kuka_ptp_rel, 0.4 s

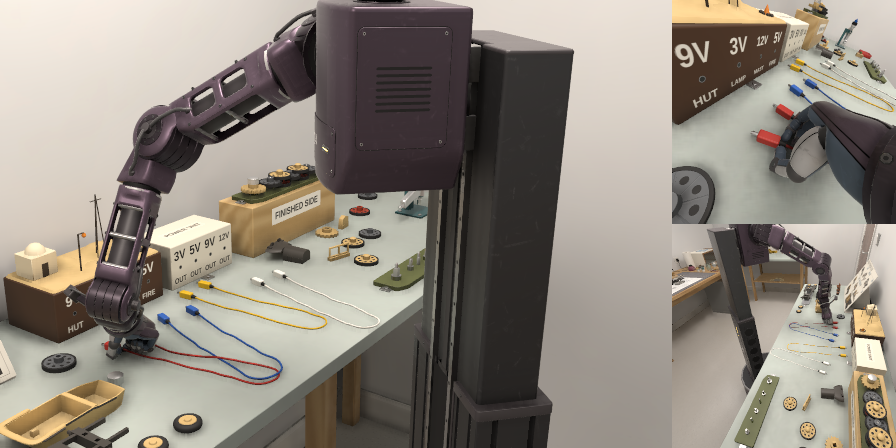R joints 61 29 -131 66 -117 71 23, 402 -334 -3, 30 -26 -92, -66 -75 0, 3, tips 15 28 90, 16 49 91, 5 36 62, -8 34 56, -18 33 50. Torso joints 847. Base. Camera 324 968 664, -21 -92 -32, -98 22 2

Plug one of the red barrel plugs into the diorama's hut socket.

PTP_REL {A1 0.01, A2 -0.05, A3 0.00, A4 0.02, A5 0.02, A6 0.08, A7 0.04}
GRIP(1.4)
SET_thumb({thumb_x -0.4, thumb_y 0.0, thumb_z -1.0})
SET_index({index_x 0.2, index_y -0.9, index_z -0.3})
